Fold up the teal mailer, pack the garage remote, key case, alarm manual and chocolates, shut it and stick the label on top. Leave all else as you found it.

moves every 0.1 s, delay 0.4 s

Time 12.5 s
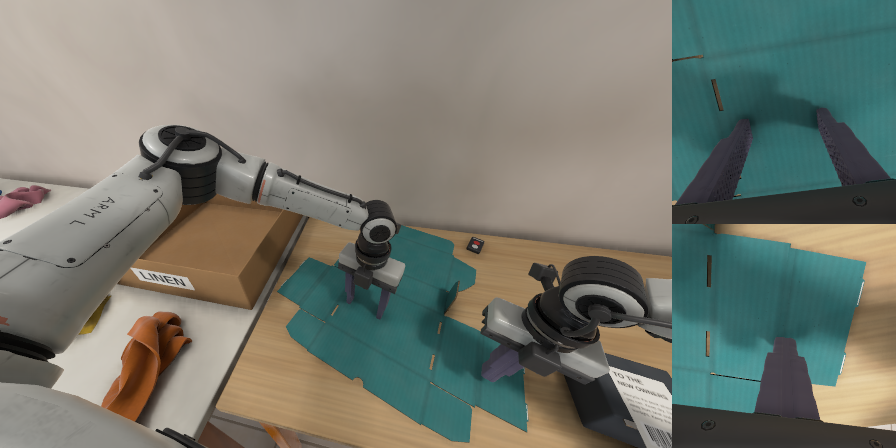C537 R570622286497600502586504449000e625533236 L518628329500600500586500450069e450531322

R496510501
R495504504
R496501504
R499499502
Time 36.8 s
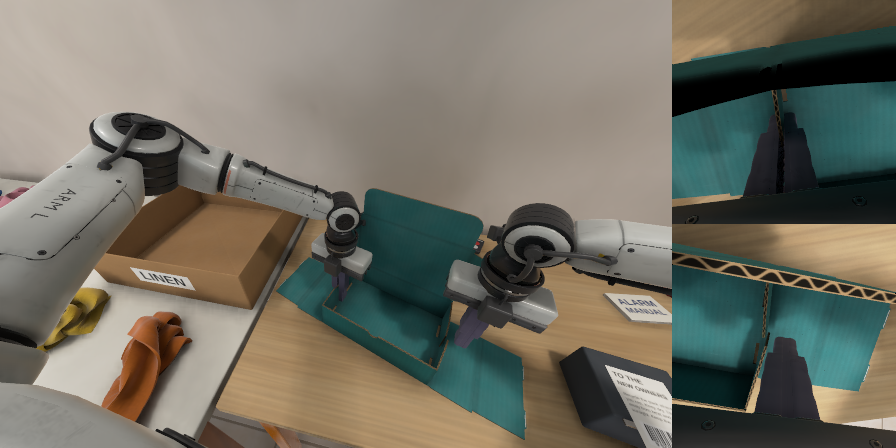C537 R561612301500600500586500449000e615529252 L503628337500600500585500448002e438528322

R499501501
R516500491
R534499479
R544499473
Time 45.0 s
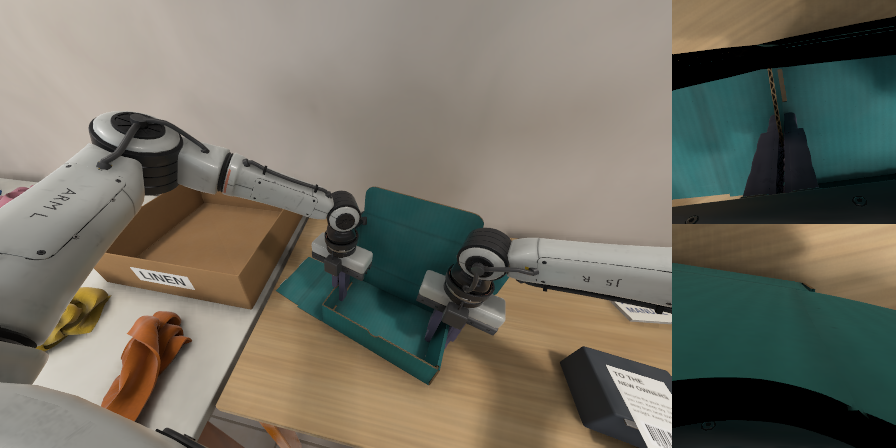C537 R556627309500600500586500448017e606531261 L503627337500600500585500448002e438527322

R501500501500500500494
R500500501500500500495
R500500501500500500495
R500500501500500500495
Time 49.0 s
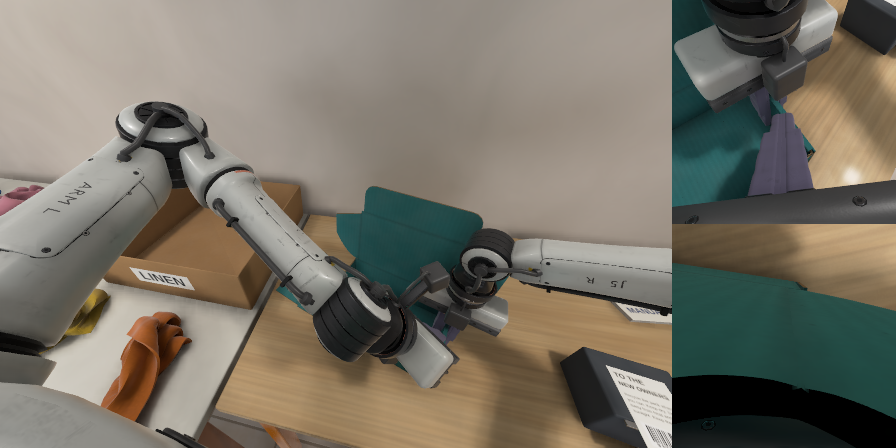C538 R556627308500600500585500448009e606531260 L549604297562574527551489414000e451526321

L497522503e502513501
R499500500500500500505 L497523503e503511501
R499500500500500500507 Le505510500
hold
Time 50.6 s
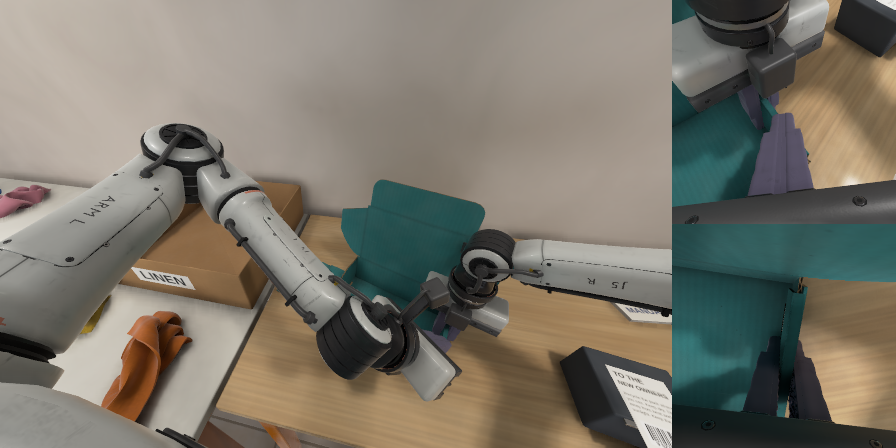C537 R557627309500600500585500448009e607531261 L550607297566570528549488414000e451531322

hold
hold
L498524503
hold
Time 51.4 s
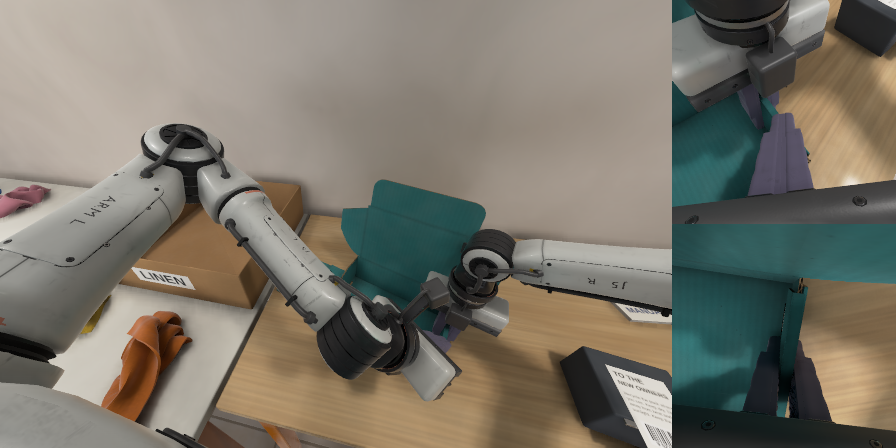C537 R557627308500600500585500448009e607531261 L550607297565570527549488414000e451531322

R499500501500500500503
L498523503
hold
hold
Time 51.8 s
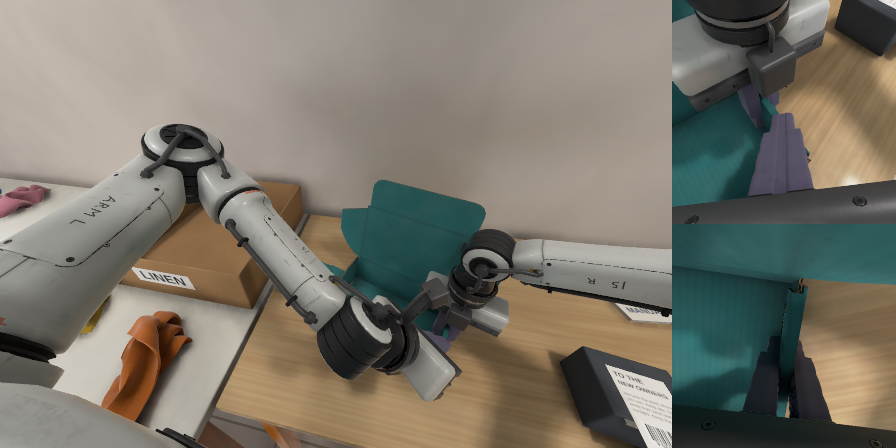C537 R557627308500600500585500448009e607531261 L550607297565570528549488414000e451531322

hold
hold
hold
hold
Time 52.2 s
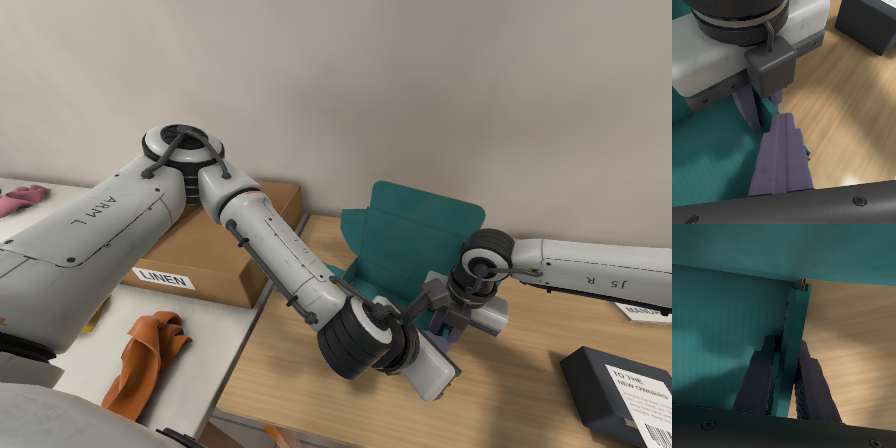C537 R556627308500600500585500448013e607531261 L550607297565571527549488414000e451531322

R501502501499500500496 L498508503
L495494505498498505500e499481498
L482486512495495508500e487469496
R500501500 L467482519492491511500e474464494
L460485522490489512500e469467492
L460487524490488512500
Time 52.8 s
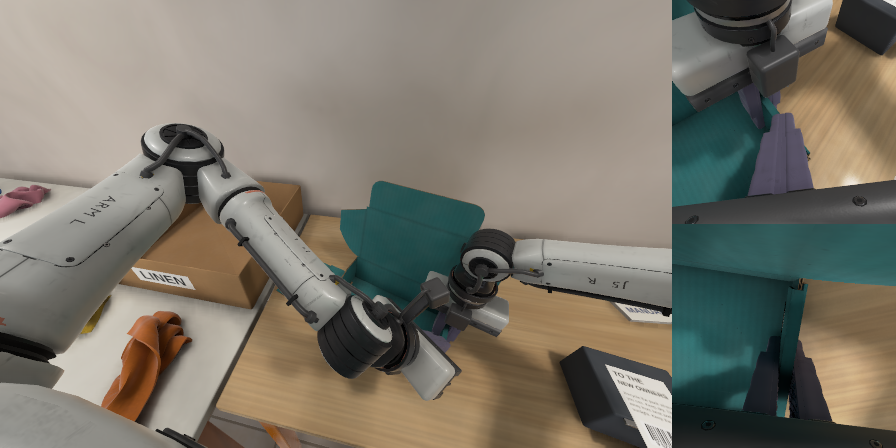C537 R556627308500600500586500448010e606531260 L549607297563573527550488414000e451528321

L461491526490488512500
R501501500500500500500 L462495528490488512500
R506501501500499500500 L463499530490488513500
R512501501500498500500 L464503532490488513500
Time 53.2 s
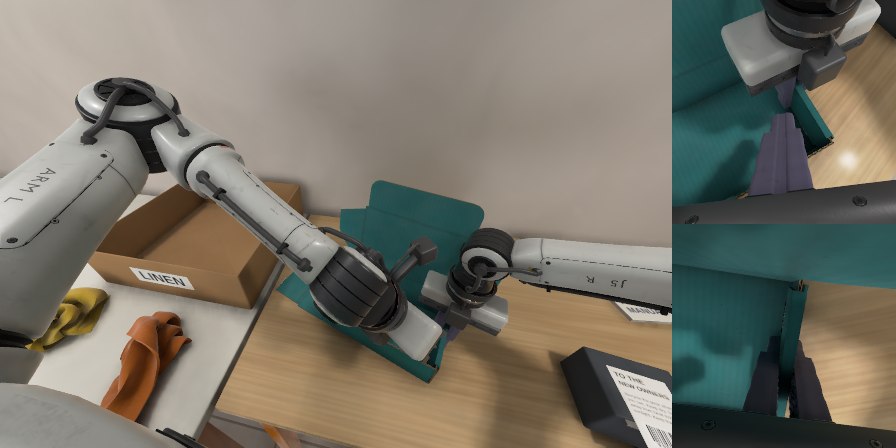C538 R556627308500600500585500448009e606531260 L535600305548584525563487424000e438515318

R519501502500497500500 L465505533490489512500e489502498
R524501503500495500500 L465506532490489512500
R526501503500495500500 L465508531491488512500
R526501503500495500500 L464512530491488512500
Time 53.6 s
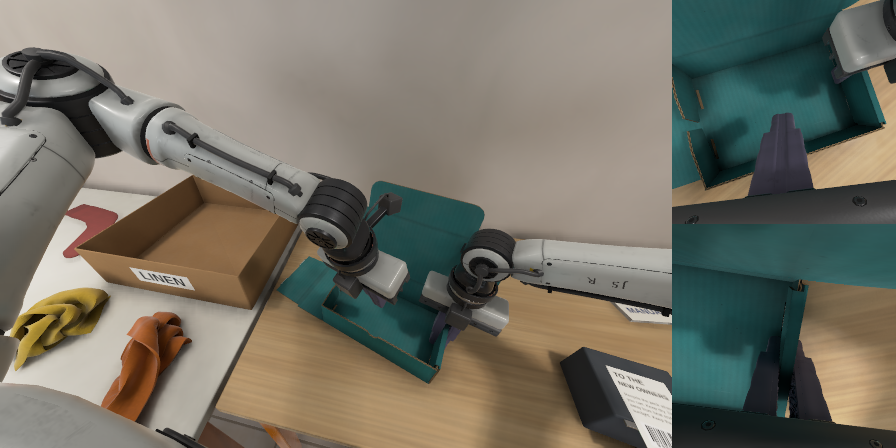C538 R559627308500600500586500449010e608531259 L517598320526595517579489440000e428513316

R526500503500495499500 L463516528492490510500
R525500503500495499500 L462521526494493507500e491511501
R521500503500496500500 L462525525498497504500e484512499
R515500502500497500500 L464530523e482515499
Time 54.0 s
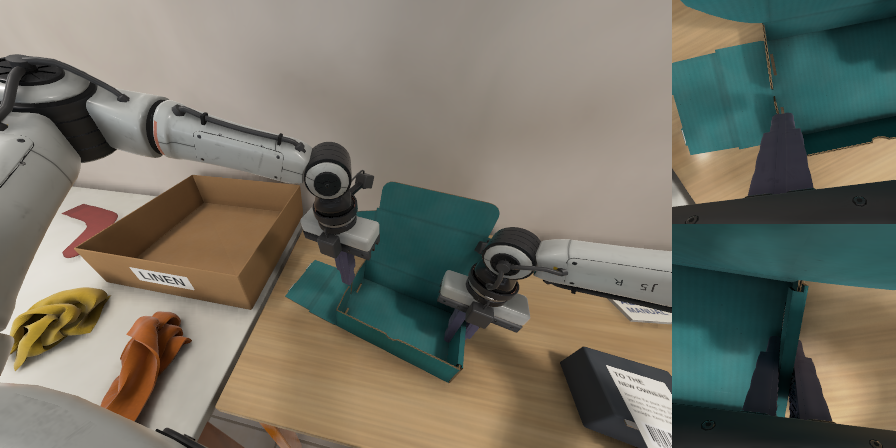C538 R568627309499600500589501455010e613532254 L503601331509599507589495454000e425516317

R507501501 L475540516e490520502
L487545508e499520504
R501501500 L496530503
L500510501
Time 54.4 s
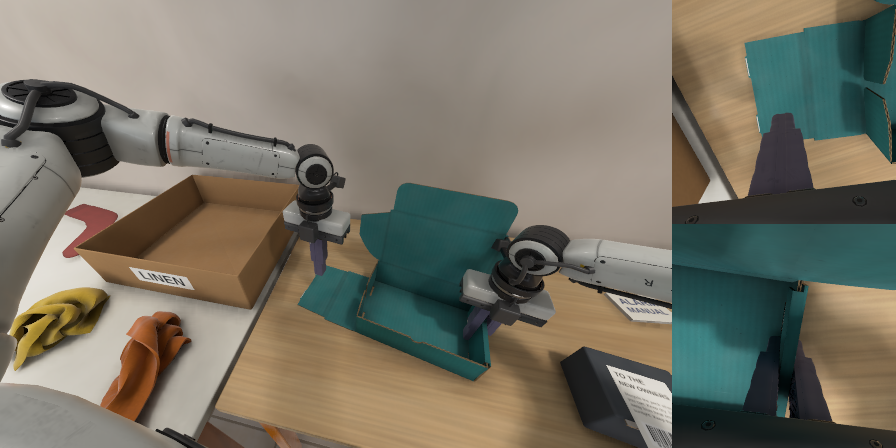C538 R578627311500600500592500461010e615533251 L487610343500600500592500462000e419522317

hold
hold
hold
hold
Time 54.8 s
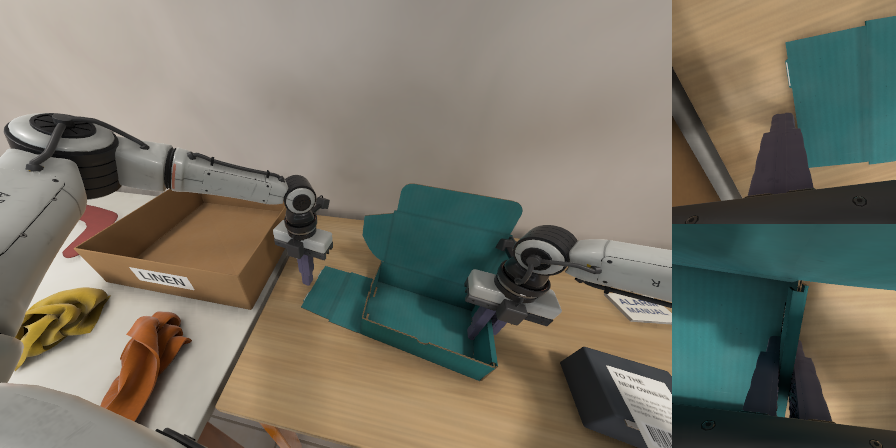C538 R579627311500600500593500462009e616533251 L482625346500600500592500462000e419527318

hold
L500499499
hold
L500500500
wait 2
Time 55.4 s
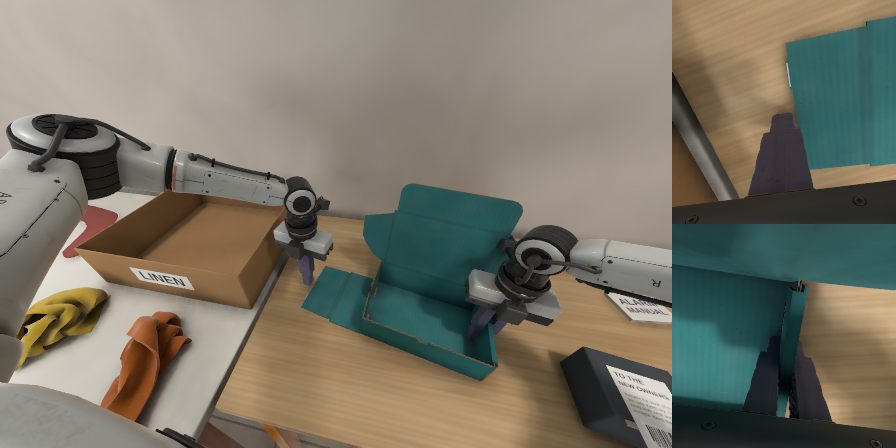C538 R579627311500600500593500462009e616533251 L482624346500600500592500461000e419527318

L500507501
L501513502
L503510500
L506503499
hold
L503499499
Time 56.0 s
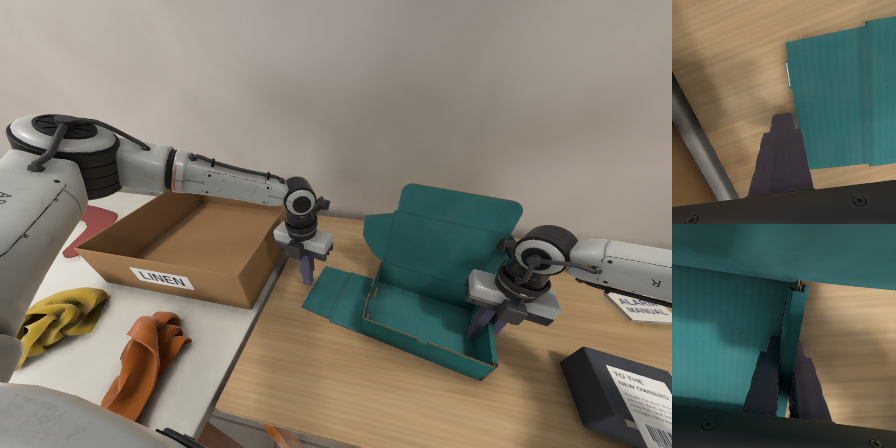C538 R579627311500600500593500462009e616533251 L482627346500600500592500462000e420529318

L502494499
L503489499499499498500
L504485499497499493500
L506483498494500487500
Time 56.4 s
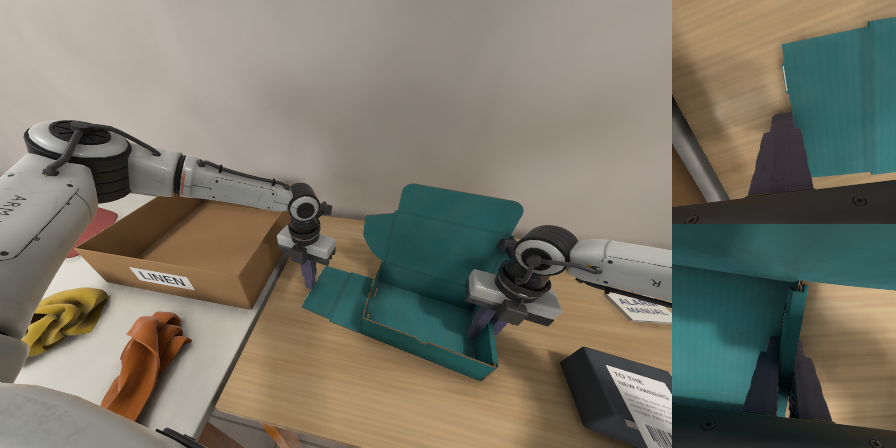C538 R579627311500600500592500462009e616533251 L483628346499600500592501462000e421529319

L508481497493500483500
L512481495493500481500
R498500501 L516483493494500480500e477507490
L519486492496499480500
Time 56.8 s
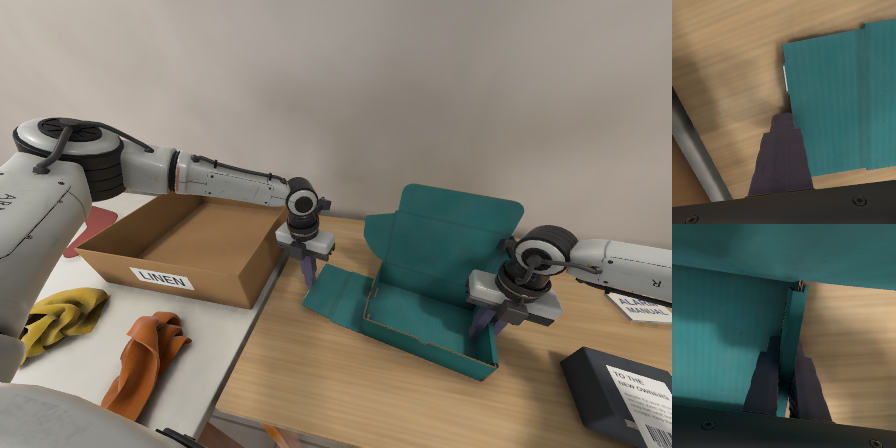C538 R579627311500600500592500462010e616533251 L484622346509600496592491463000e415529317

L521490491498498480500
L522495491499497480500
L521500491500496480500
L519501492500495480500
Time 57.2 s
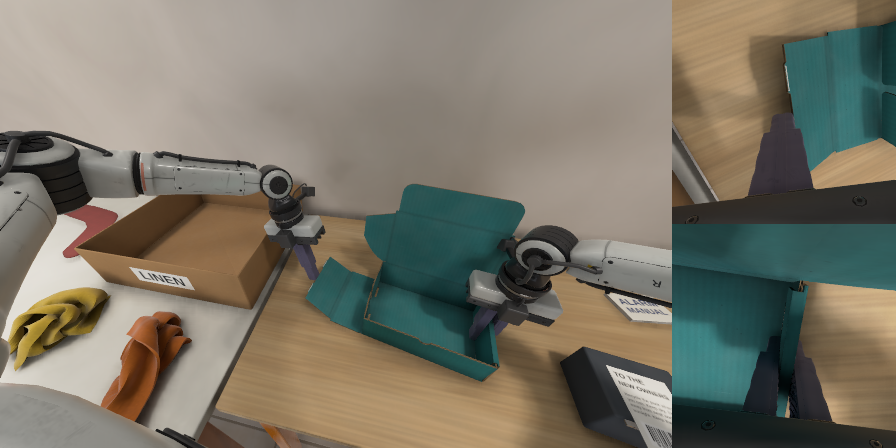C538 R579627311500600500592500462010e616533251 L489615344535593489586463465000e404532312

L517502492499495480500
L515503494499494482540
L510499496499495486540
L507494497500497490540
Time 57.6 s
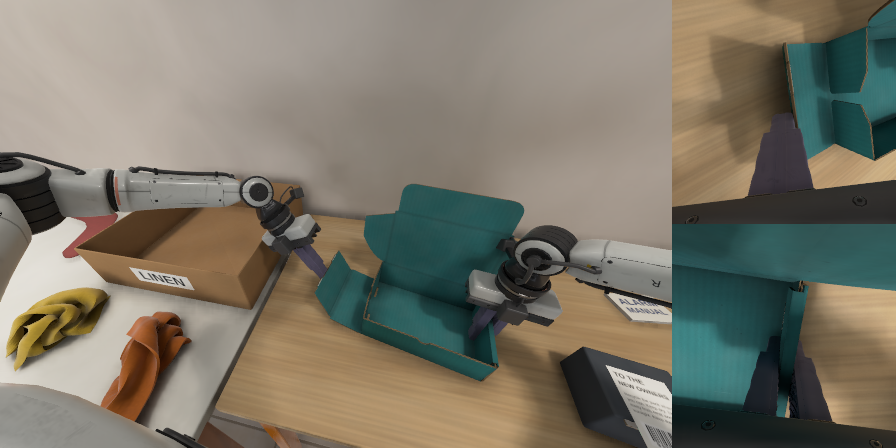C538 R579627311500600500592500462010e616533251 L497614341558581491576442469000e396539307

L504494498500498494540
L502498499500499498540
L501500500500500500540
L501500500500500500525
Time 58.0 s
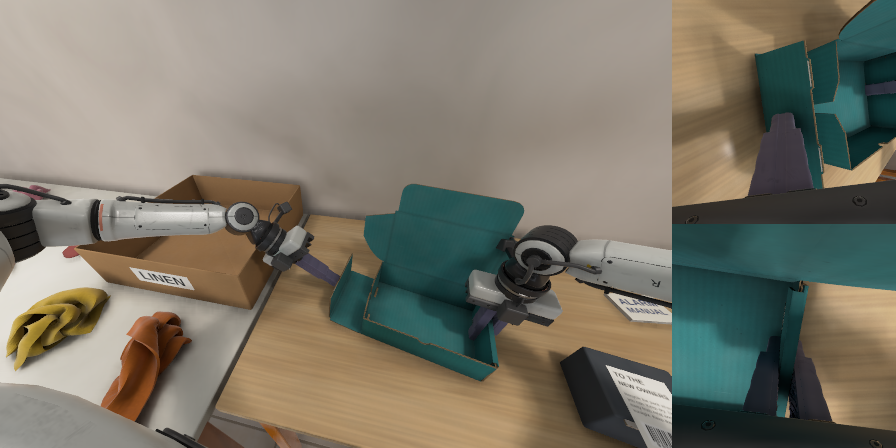C538 R579627311500600500593500462010e616533251 L502613338577564496561425475005e391545303

L500500500
hold
hold
hold
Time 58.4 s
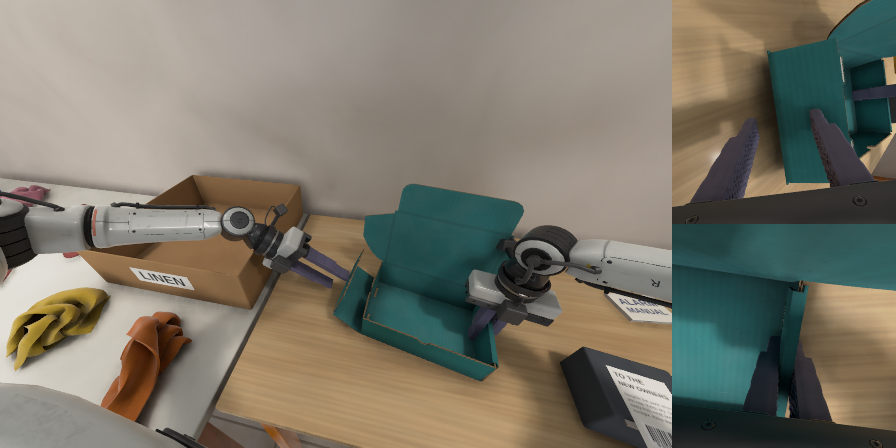C538 R579627311500600500592500462010e616533251 L503613338578562497560424476069e390546302

L511499495
L522497491e512494511
L529496488
L531495488500501500500
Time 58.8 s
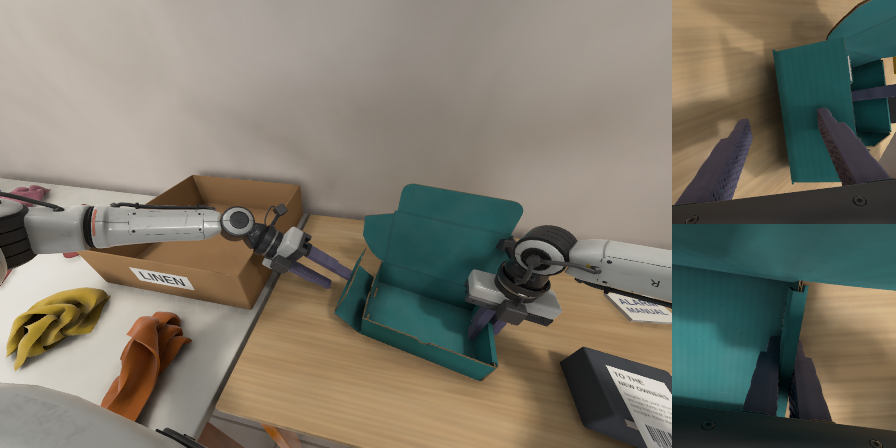C538 R579627311500600500593500462009e616533251 L502613338578562497560424476070e390546302

L533497486500501502500
L533497486500502505490
L523499490500503507500e529480517
L512502496500503509500e525480513
